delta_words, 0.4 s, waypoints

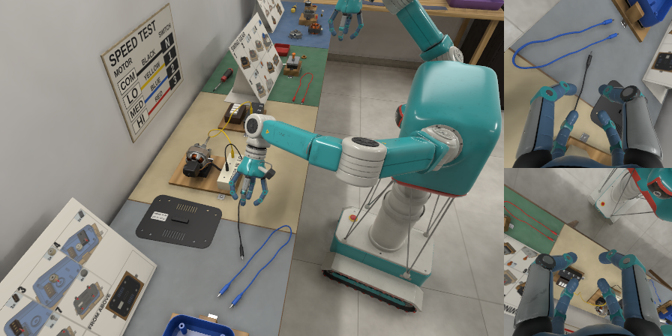R 310 438 1077, 0 100 0, -44 0 -90, 46, tips 0 -30 124, 30 0 123, 0 30 123, -30 0 123. L -24 707 573, -21 84 -50, -23 -54 -81, 47, tips 0 30 123, 30 0 124, 0 -30 123, -30 0 123. Base. Camera 823, -1 71 70, 100 1 0

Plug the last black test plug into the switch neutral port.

R right 0 open 1t500500500i500500500m500500500r500500500 L left 7 down 34 near 78 tipnear 15 cw 10 tipright 24 open 1t500500500i500500500m500500500r500500500 B500500500
